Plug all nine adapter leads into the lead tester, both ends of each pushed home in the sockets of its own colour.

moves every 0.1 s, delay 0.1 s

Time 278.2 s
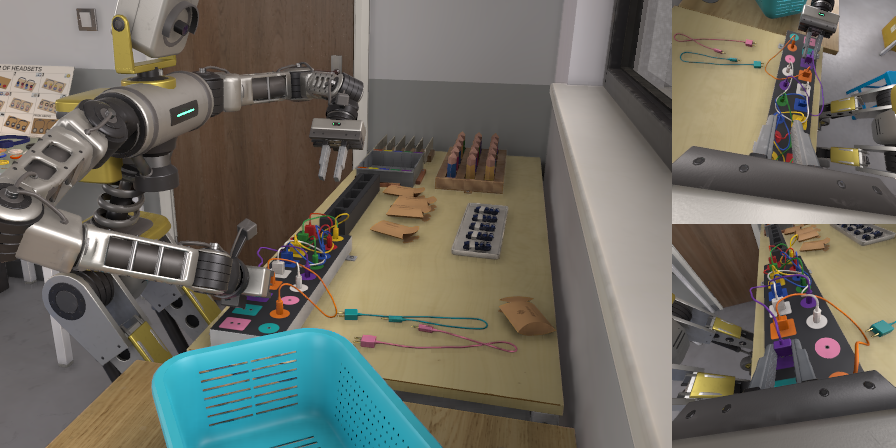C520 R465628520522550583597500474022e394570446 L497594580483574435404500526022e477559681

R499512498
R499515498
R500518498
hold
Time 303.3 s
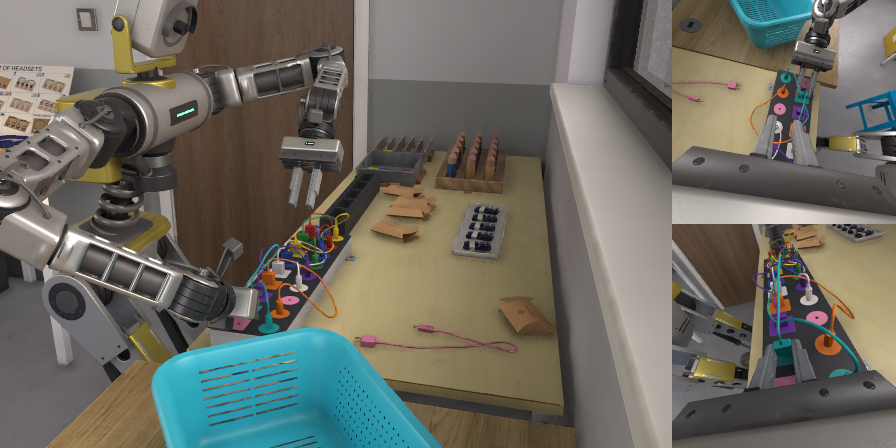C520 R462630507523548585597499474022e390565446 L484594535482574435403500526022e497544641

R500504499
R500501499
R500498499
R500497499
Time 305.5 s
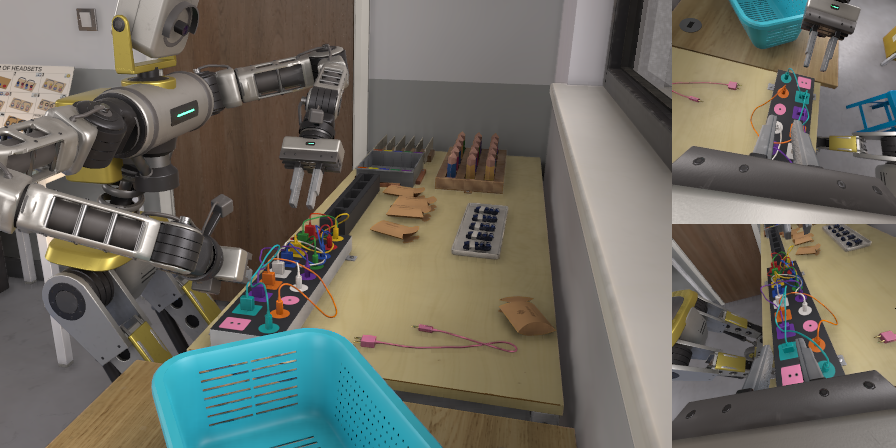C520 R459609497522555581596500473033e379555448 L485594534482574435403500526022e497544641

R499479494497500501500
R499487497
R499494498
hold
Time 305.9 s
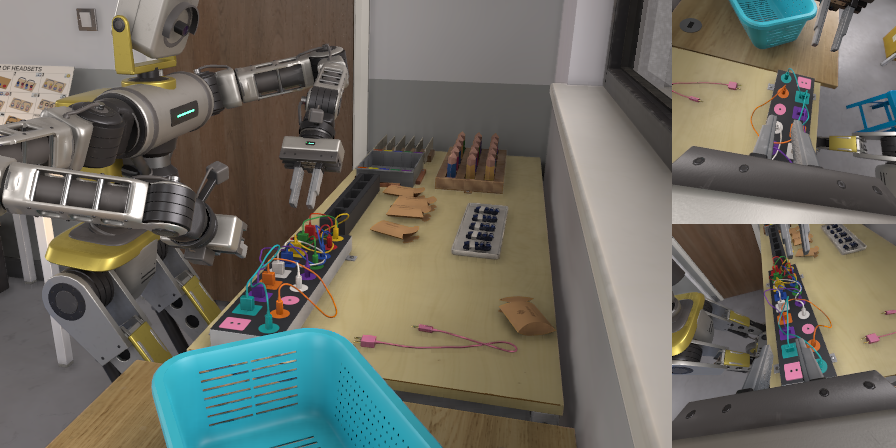C520 R458599494521559578596500474033e375554449 L485594534482574435403500526022e497544641

hold
hold
B500500505
B500500519
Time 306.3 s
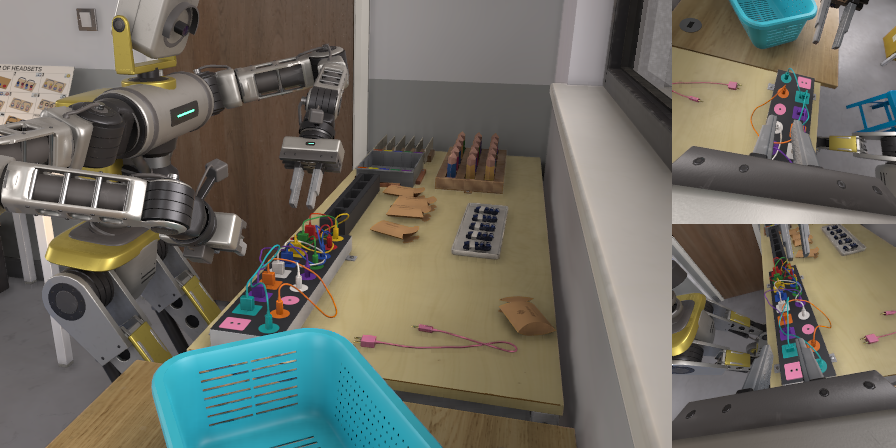C520 R458598494521558578596500474033e375554449 L485594534482574435403500526022e497544641

R501500501 B500500537
L501500501 B500500551
B500500558
B500500557
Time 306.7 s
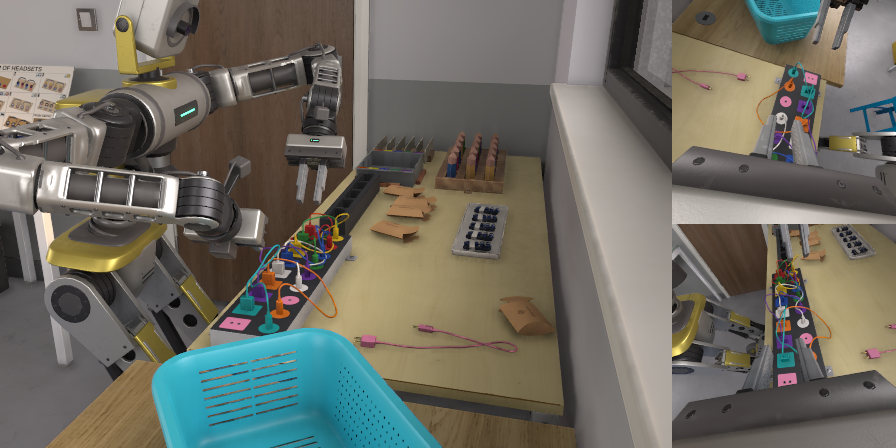C520 R466598500514558580599500483033e388554447 L488594543489574434401500517022e490544651

B500500547
R500500500 B500500530
hold
R499500499
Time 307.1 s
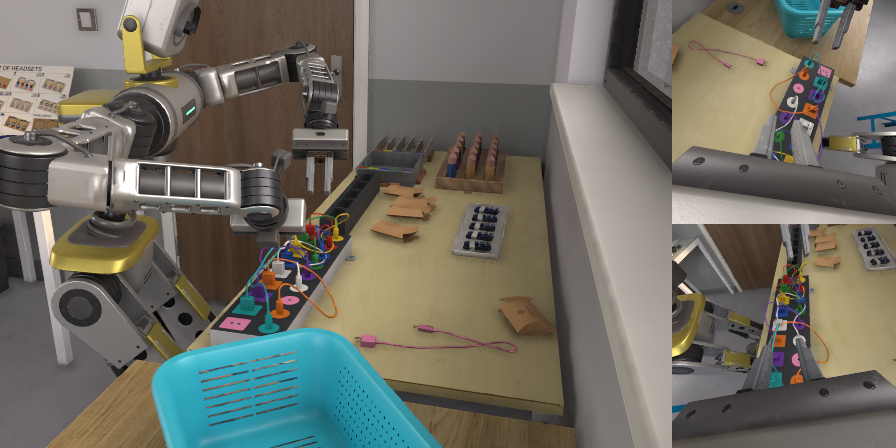C520 R476598510502558581600500497033e406554447 L492594556498574433400500503022e479544663

L500500499
hold
L500500500
hold
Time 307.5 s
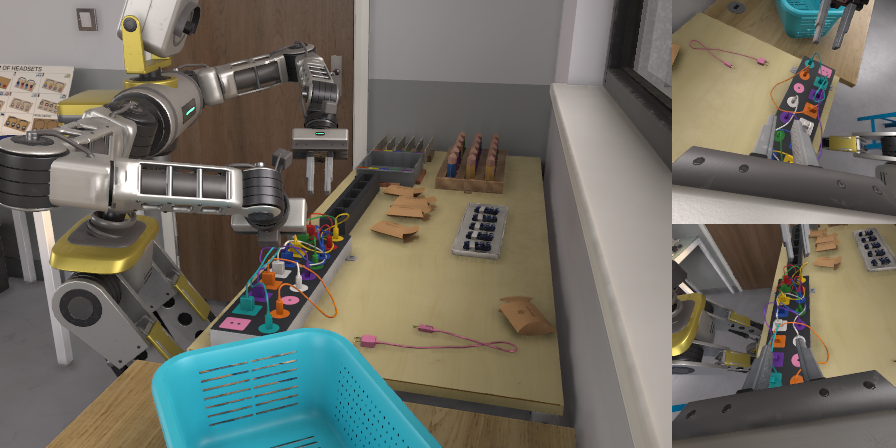C520 R476598510503558581600500497033e406554447 L492594556498574433400500503022e479544662

hold
R509504496496505501500 L509504506499500500500
R518508492490510503500 L520508513498500500500
R528513488485516505500 L532512521497499500500
R535517485482521507504 L540515525497499500538
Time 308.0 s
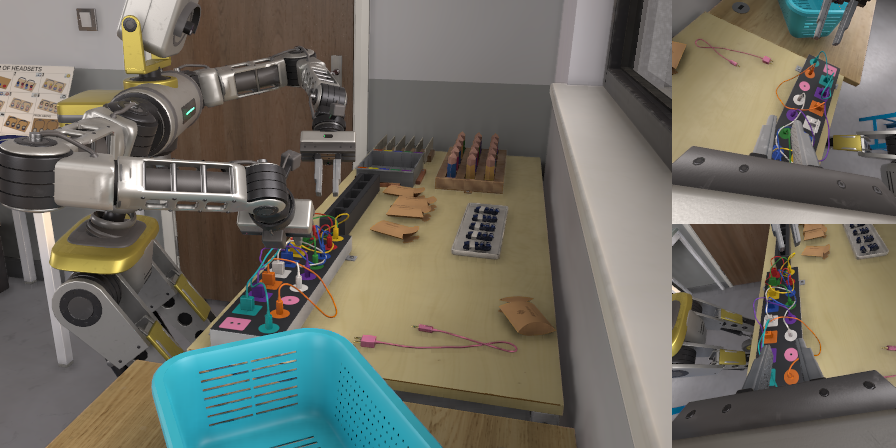C520 R481601508508566575599502487033e407554447 L498596559498573432400500503022e478547665

R538520484481524508500 L544517528496499500500
R537521483481526509500 L544517528496499500500
R534521483482528511500 L538515525497499500500
R531520484483529512500 L530512519498499500500
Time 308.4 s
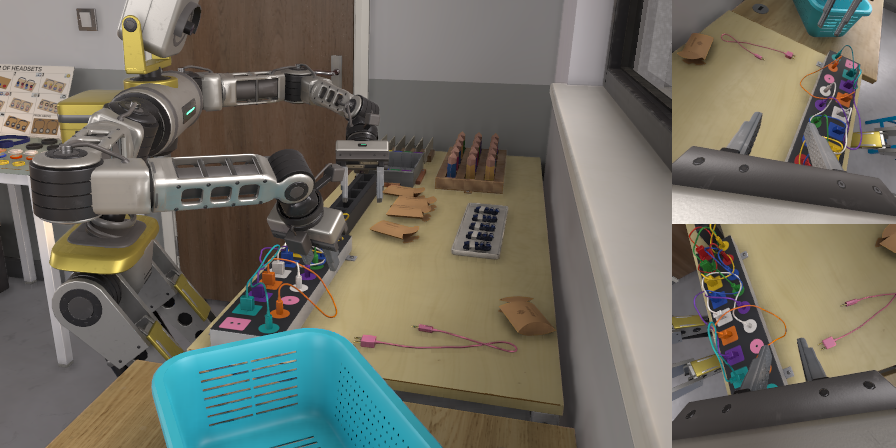C520 R497609501520585548588506452037e417558447 L516604571499569428400500501060e476558670

R528519486484529512500 L521508513
R525518488486529512500 L513505508499499500500
R522517489488530513500 L506502504
R520516490489530514500e540509516
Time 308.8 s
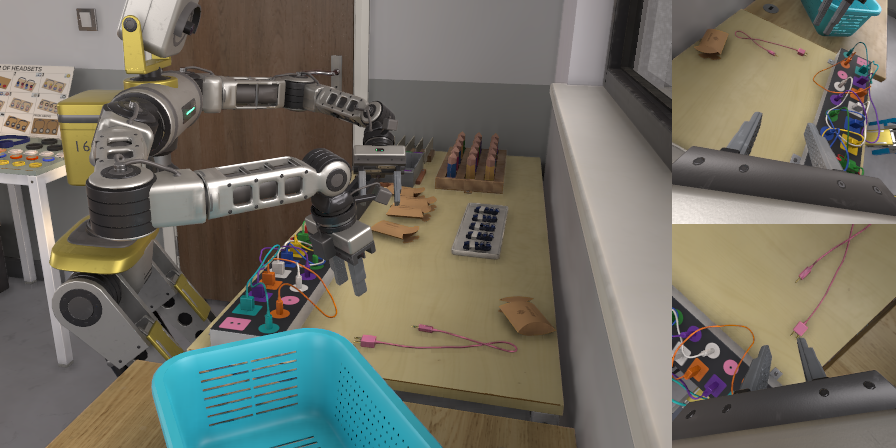C520 R508617495518596520558506419037e432565450 L524607576500568426400499500060e476563670

R519514493491530515500e541506519
R517512494492530516500
R514510496494530516500
R511508498496528515500
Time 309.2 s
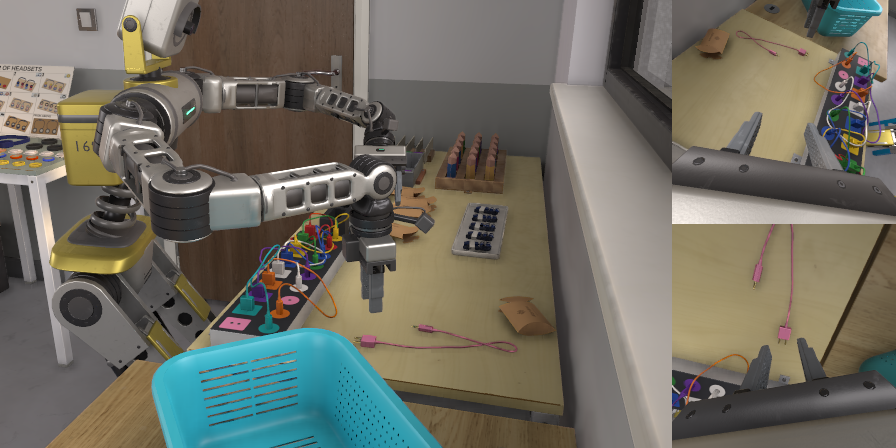C520 R516623492499600503516503401037e449568458 L524607576500568426400500500060e476563670

R509506499498523513500
R507504499499519510500
R505503499499513507500
R503502500500508504500
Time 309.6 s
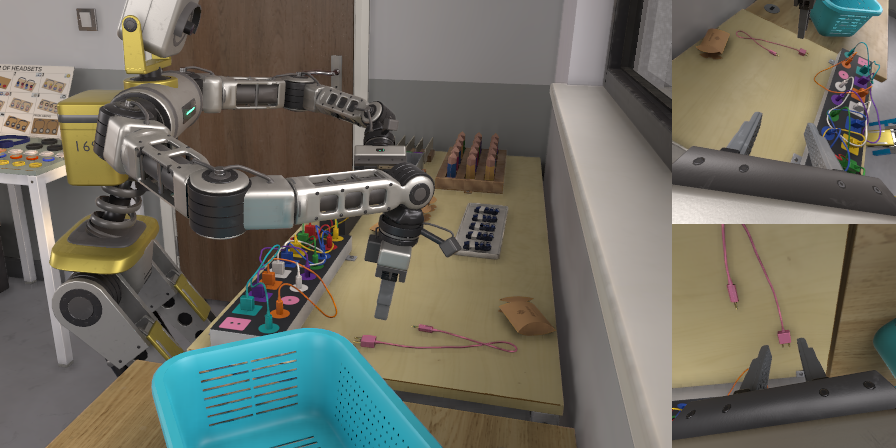C520 R520626491482598503483500401037e460570466 L524607576500568427400500500060e476563670

R501501500500504502500
hold
hold
hold
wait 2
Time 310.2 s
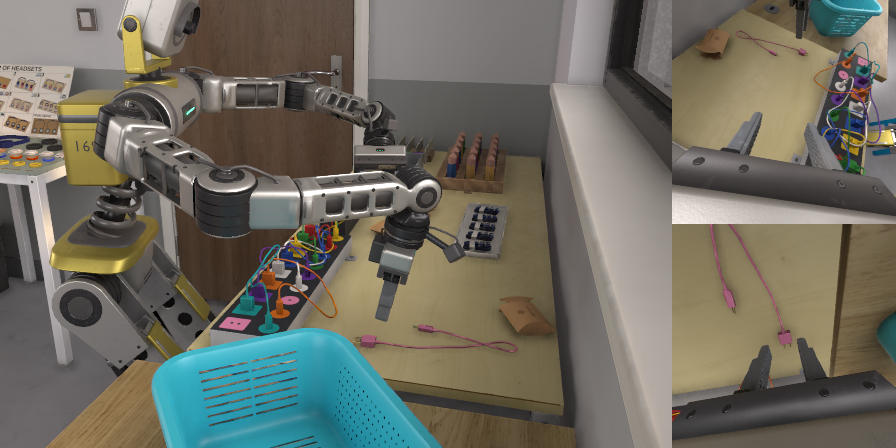C520 R520626491480598504478500402037e462570468 L524607576500568426400500500060e476563670

hold
L501500499
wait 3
R498505501501500505500
R495510502502500510500
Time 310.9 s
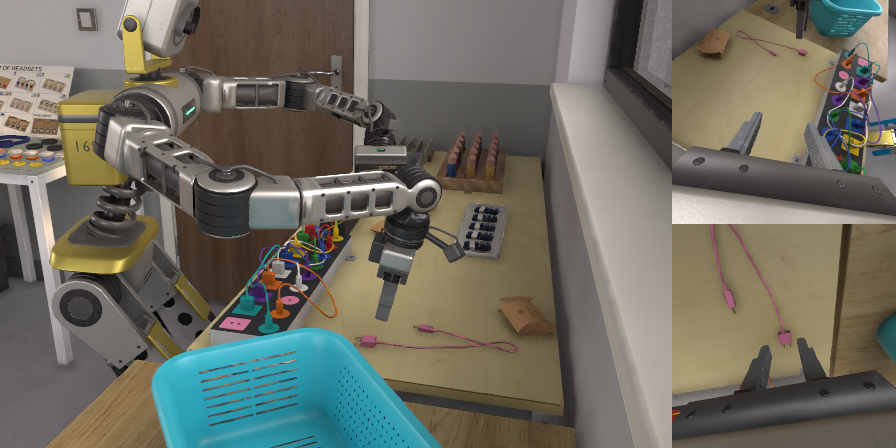C520 R520626491480598504478500402037e462570468 L525607576500568426400500500060e476563670

R492515503503500513500
R491517502504500515500
R490518502503500514500
R491518502502500512500
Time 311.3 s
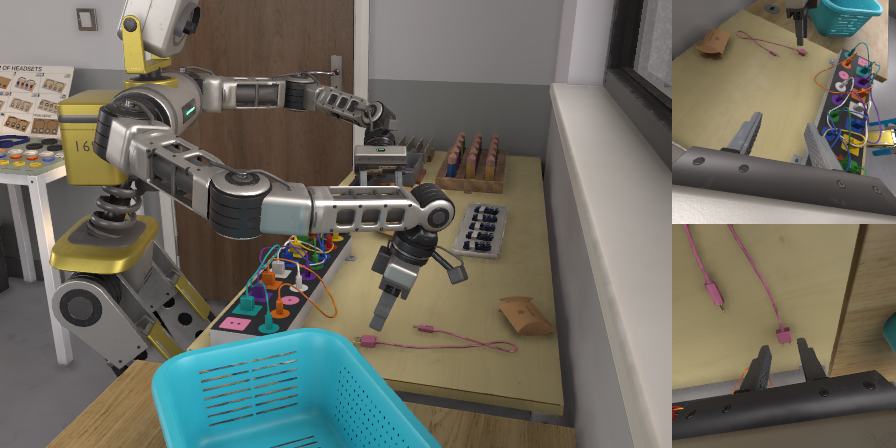C520 R517632492463592509478500402037e467573474 L525607576500568427400500500060e476563670

R493516502502500508500
R496514501
R498510500500500501500
R499507500
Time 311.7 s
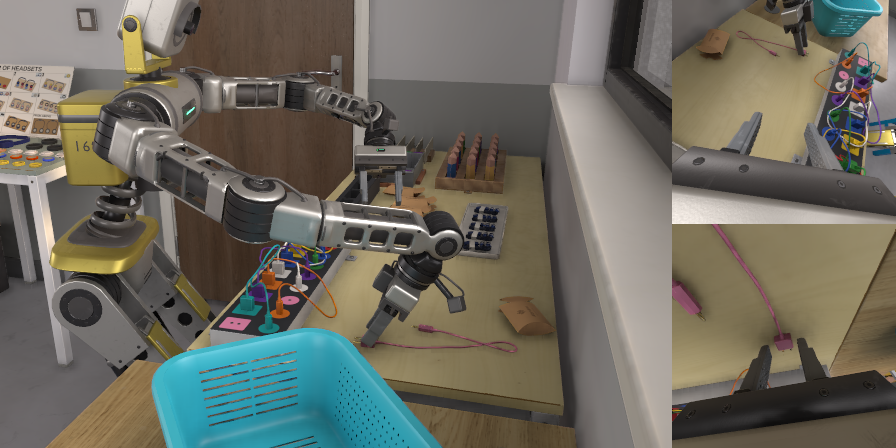C520 R514639493451587511478500402037e470577479 L525607576500568426400500500060e476563670

hold
hold
R500500500
hold
R500500500500500500463
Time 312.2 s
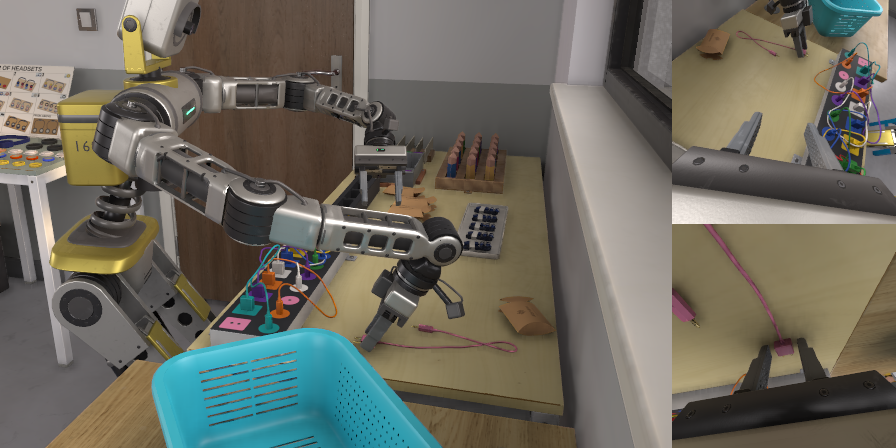C520 R514640493451587511478500402037e470578480 L525607576500568426400500500060e476563670

hold
hold
hold
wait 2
R501489500500499499500 L500500500500500500510
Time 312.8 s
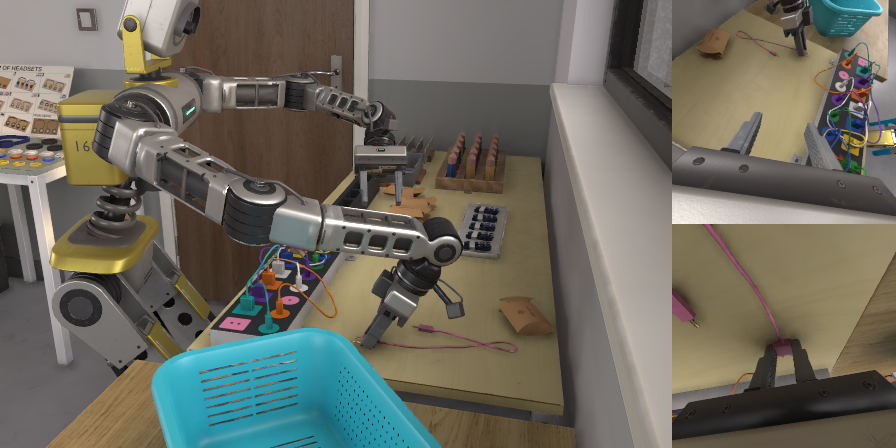C520 R514640493451587511478500402022e470578480 L525607576500568426400500500060e476563670

R502476501500498498500
R505462502500493493500
R508453502499487489500e493472483
R511449503500482485500e492469483
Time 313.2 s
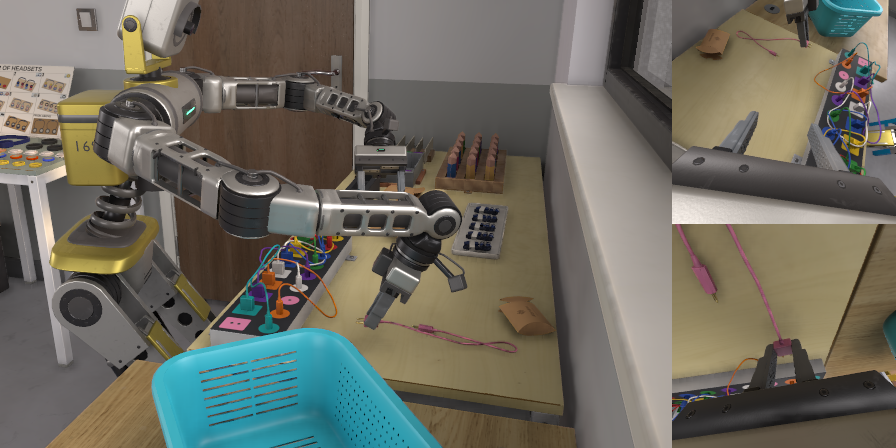C520 R515629494457590507486501401022e469574476 L525607576500568426400500500070e476563670

R513448505501480483500e493471486
R514447506502480483500e493473489
R515445506503480483500e493472491 Le500500500
R515445507504480483500e493475493
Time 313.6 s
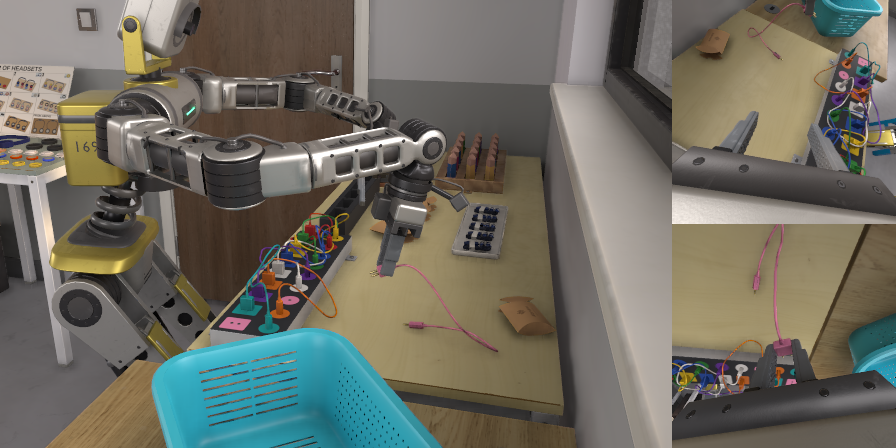C520 R521606496480598499515502401022e466561470 L525607576500568426400499500070e476564670

R515446508505481483500e494478495
R514445508506481484500 L500501499499500499500e500497501
R512444508507480484500 L500501497e500498500
R509445508508480484500 L500501494499500500500
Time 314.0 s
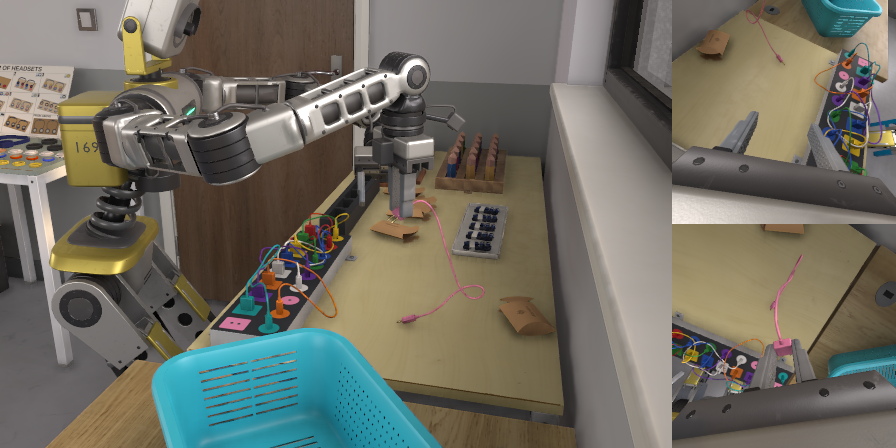C520 R527582499504600505544502410022e463551467 L525607576500567426400500500070e476563670

R507445508509480485500 L500501492498500500500
R505446508510478486500 L500502491498500500500
R504446508511477487500 L500502491498500500500
R502449509513475488500 L500503491498500500500
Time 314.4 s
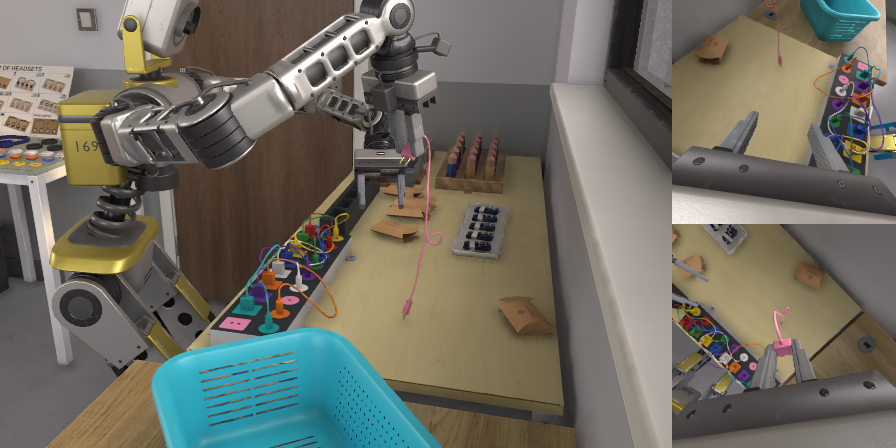C520 R530558502522595523570501429022e461545467 L525607572500565424400500500070e477564668

R501452511513474489500 L500503491497500500500
R500458513513473491500 L500502491497500500500
R499465517513473494500 L500502491498500500500
R498474521511477496500 L500502490498500500500
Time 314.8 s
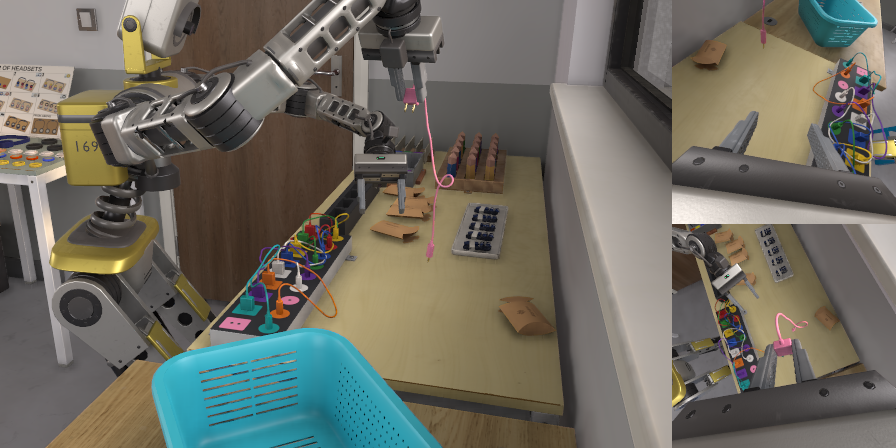C520 R530538507521584549592500461022e463539470 L525608568500562422400500500070e478567666

R495481525509482498500 L500502490498500500500
R492488529506488499500 L500502491498500500500
R490493530504492499500 L500502491498500500500
R489497528 L500502492498500500500
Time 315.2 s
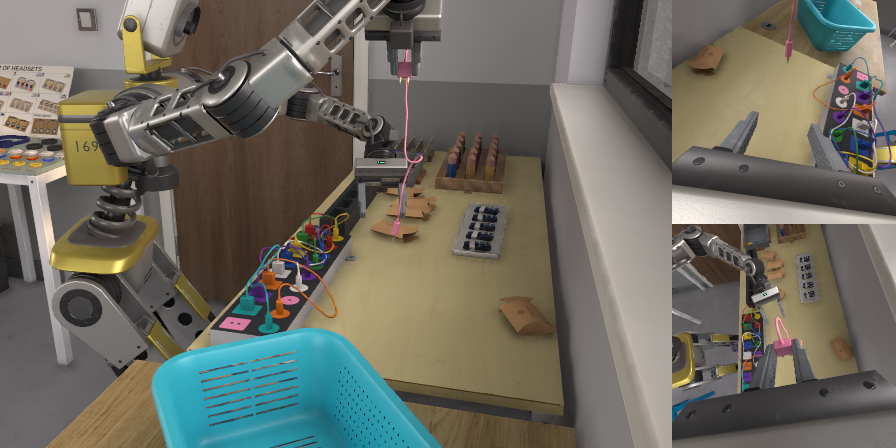C520 R528531519510577563599500484022e468536477 L525609564500560420400500500070e479568664

R489499524 L500502493498500500500
R491500517 L500501495498500500500
R494500511 L500501496
R497500505 L500501497499500500500
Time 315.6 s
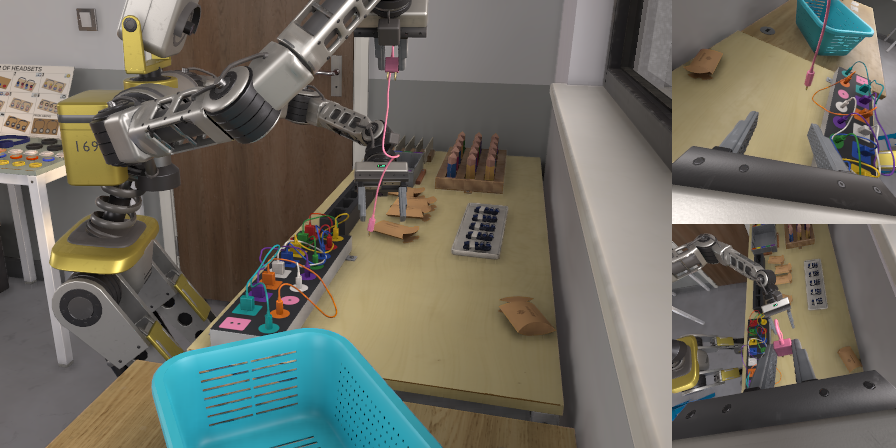C520 R523530528509577564599500486022e469538477 L525610562500558419400500500070e479570662

L500501497
hold
hold
hold
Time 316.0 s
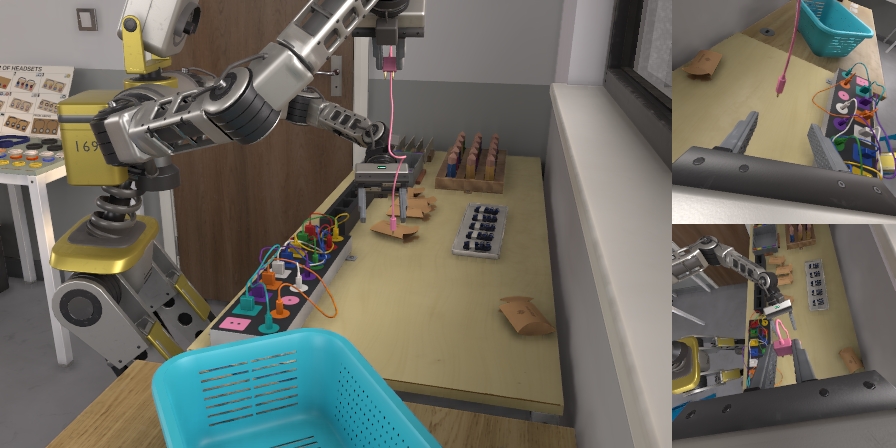C520 R523530528509577564599500486022e469538477 L525610561500557418400500500070e480571661

hold
hold
hold
hold
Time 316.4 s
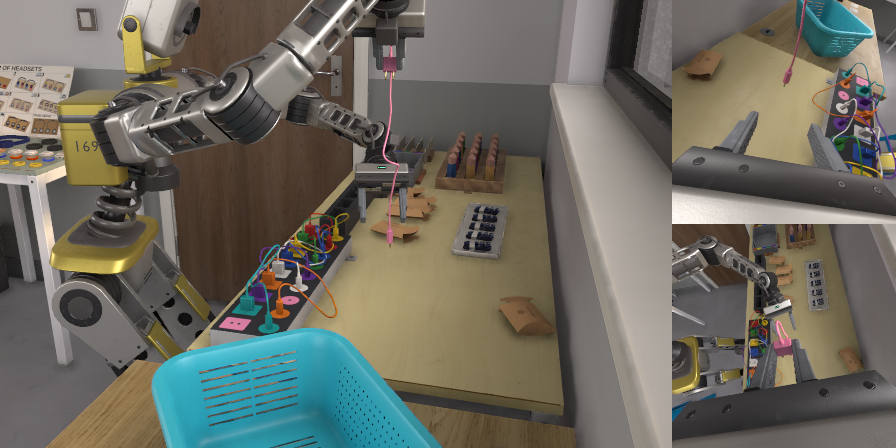C520 R523531528509577564599500486022e469538477 L525610561500557418400500500070e480571661

hold
hold
hold
hold
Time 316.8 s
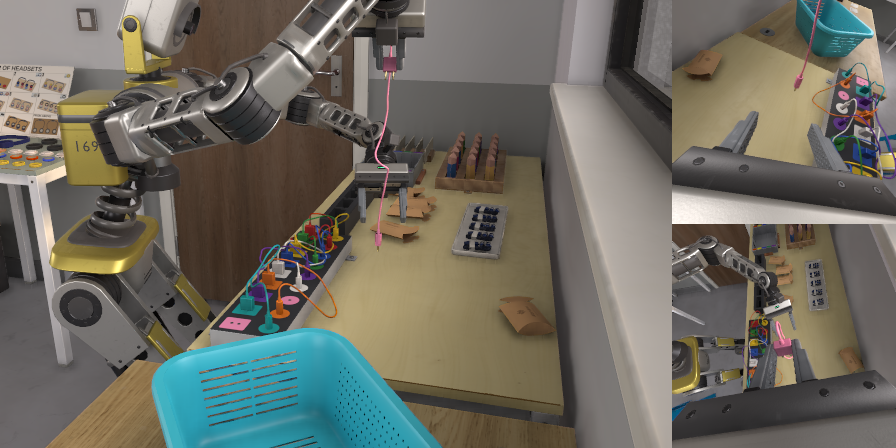C520 R523531528509577564599500486022e469538477 L525610561500557418400500500070e480571661

R500502500
R500511500
R500522500
R500532499 L500500500
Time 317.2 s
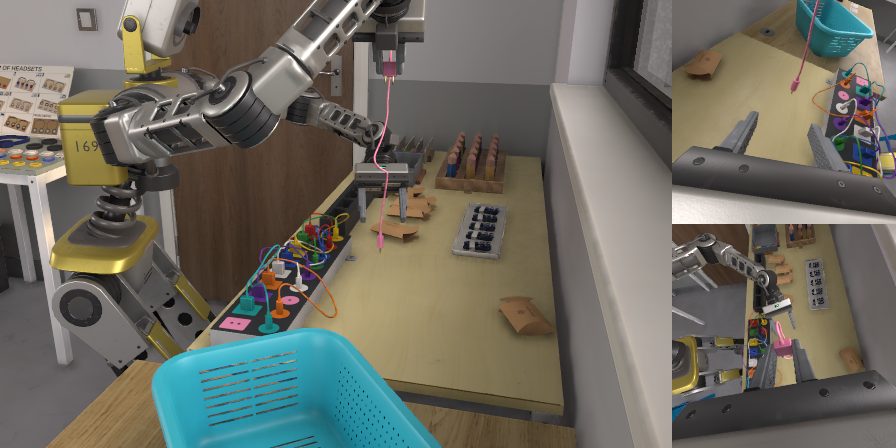C520 R523534529509577564599500486022e468540476 L525610561500557418400500500070e480571661

R500536500
R500532500
R500524500
R500513499
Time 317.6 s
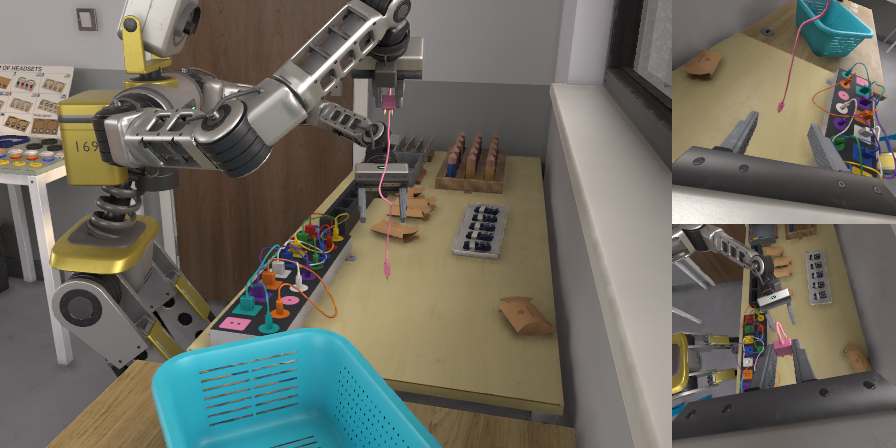C520 R523547528509577564599500486022e466549470 L525610561500557418400500500070e479571662

hold
hold
R499498500
R500494500
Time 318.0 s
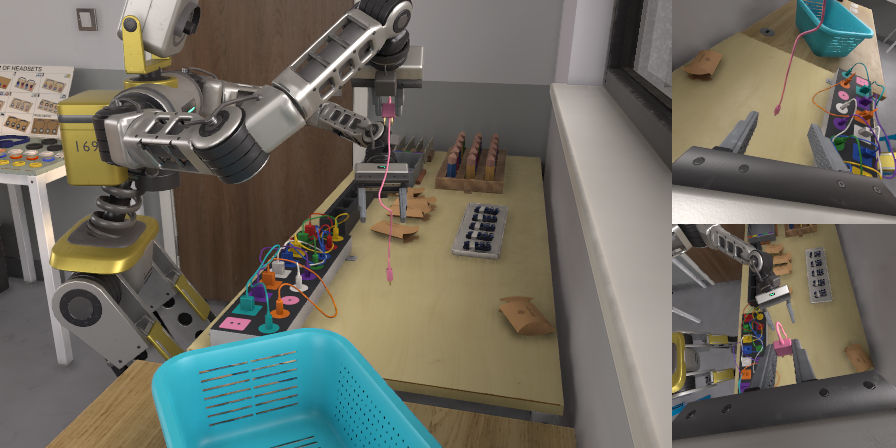C520 R523550528509577564599500486022e465550469 L525610561500557418400500500070e479571662

R500488501
R500482501
R500476500
R500472499
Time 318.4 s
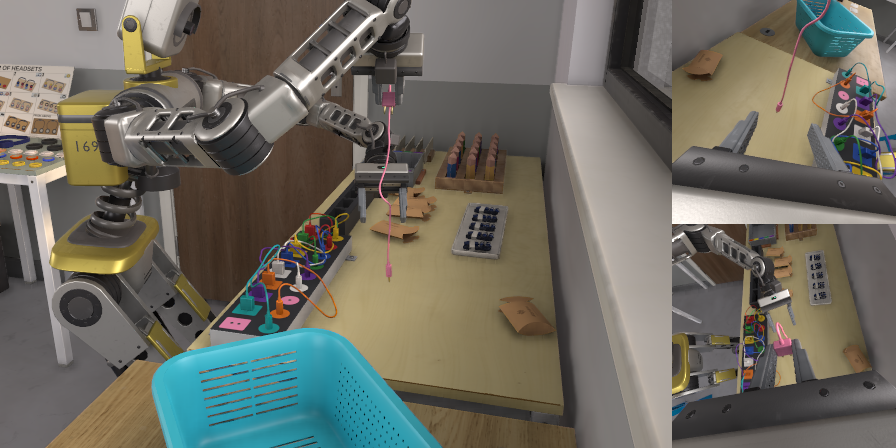C520 R523544528509577564599500486022e466548471 L525610561500557418400500500070e479571662

R500471500
R500475501
R500481501
R500489500
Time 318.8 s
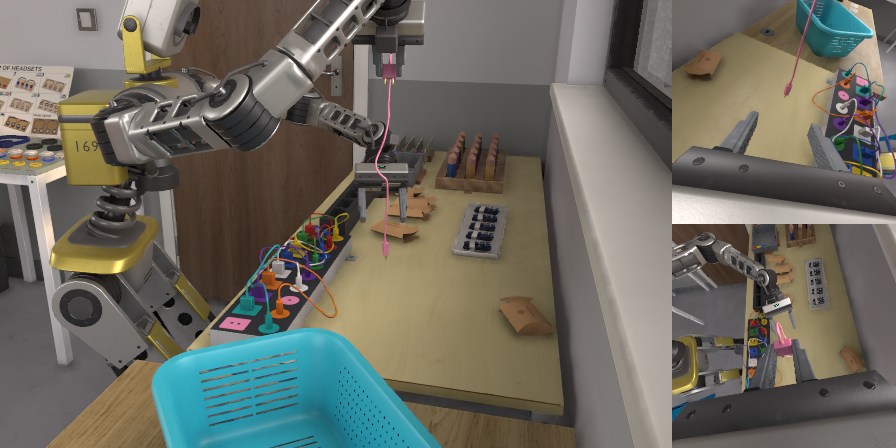C520 R523532528509577564599500486022e468541476 L525610561500557418400500500070e479571661

hold
hold
hold
hold
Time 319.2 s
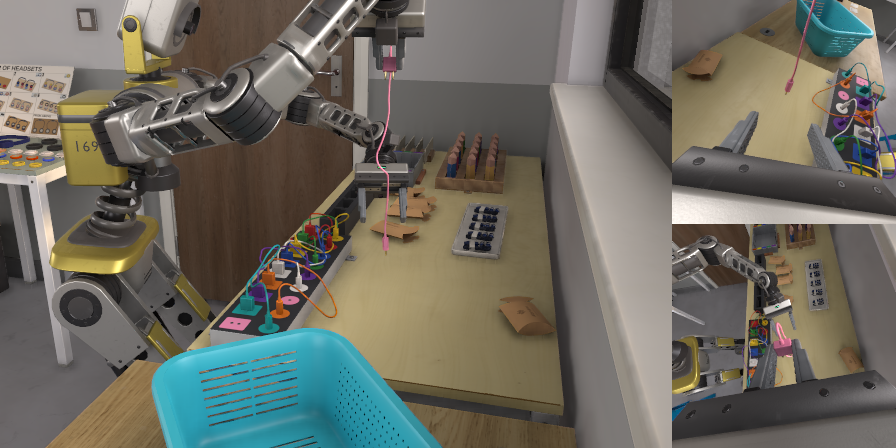C520 R523530528509577564599500486022e469539477 L525610561500557418400500500070e479571661

L500503488503500499474
L500507476506500498500
L499511465509500497500
L500512462509499496500
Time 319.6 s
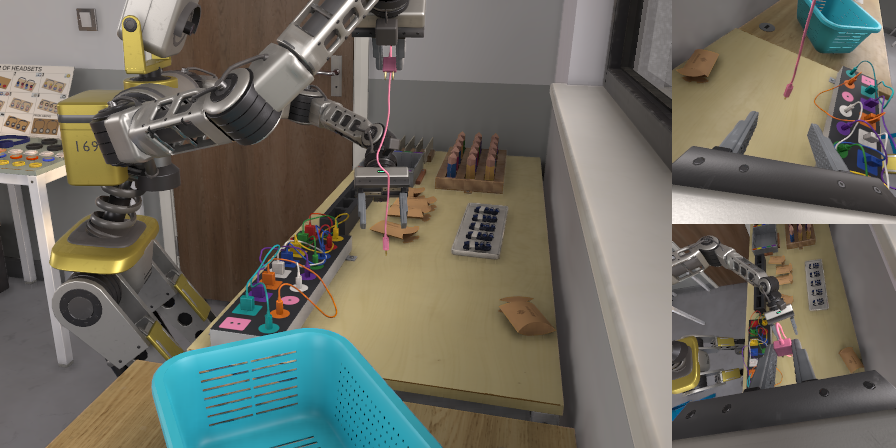C520 R523531528509577564599500486022e469539477 L525612554501562422400502500070e482569657

L500509463507499497500
L500505467505500498500
L500502476
L500501485
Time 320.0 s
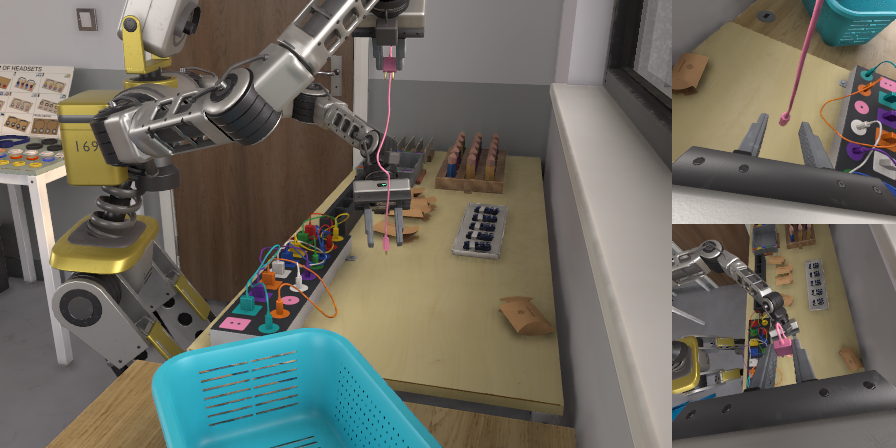C520 R523531528509577564599500486022e469539477 L524616539503569428400505501044e486566641

L500501493
hold
hold
hold
